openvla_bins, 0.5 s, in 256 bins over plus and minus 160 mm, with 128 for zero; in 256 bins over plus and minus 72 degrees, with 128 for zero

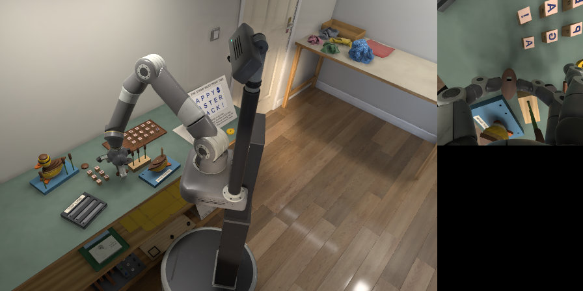R -514 140 1750, -10 72 69, -48 -64 60, 23, tips 0 -26 158, 30 105 171, 0 21 160, -30 105 171. Base. Camera 2202, 8 -74 -67

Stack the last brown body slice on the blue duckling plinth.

147 53 88 125 150 148 14 128 130 127 128 124 130 128 125 126 128 124 130 128 128 128
